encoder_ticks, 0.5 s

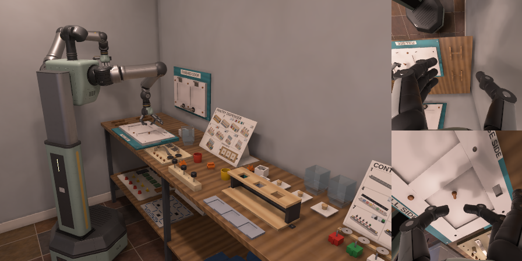R joints 100 49 -126 114 -63 -8 -146, 455 -287 916, 3 -5 -100, 47 -88 6, 25, tips 0 -23 128, 23 101 130, 0 20 130, -23 102 130. L joints 139 19 -133 83 -76 49 13, 577 191 1272, -1 0 -100, 63 77 -1, 76, tips 0 48 145, 23 -46 147, 0 -46 146, -23 -46 147. Torso joints 826. Base. Camera -1406 -1533 1619, 86 39 -32, 42 -91 0
3188,2605,609,3343,1334,1955,383,25,0,-23,128,23,101,130,0,20,130,-23,102,130,3635,2262,538,2990,1187,2604,2194,76,0,48,145,23,-46,147,0,-46,146,-23,-46,147,826,0,0,2048

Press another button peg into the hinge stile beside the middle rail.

3139,2589,598,3307,1377,1928,339,28,0,-24,129,23,103,129,0,21,131,-23,103,128,3635,2262,538,2991,1187,2604,2194,76,0,48,144,23,-46,147,0,-46,146,-23,-46,147,826,0,0,2048
